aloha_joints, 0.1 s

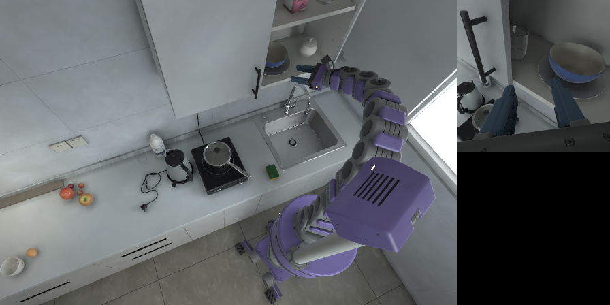R joints 49 5 3 24 -112 -21 -119, 552 -243 1566, 86 34 -37, 45 -85 27, 46. Torso joints 337. Base. Camera 49 444 2343, 39 -27 -88, -55 -84 1
[0.850, 0.083, 0.056, 0.418, -1.952, -0.375, -2.082, 0.49, 0.337, 0.000, 0.000, 0.000]

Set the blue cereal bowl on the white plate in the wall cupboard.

[0.852, 0.084, 0.053, 0.416, -1.955, -0.377, -2.075, 0.49, 0.337, 0.000, 0.000, 0.000]
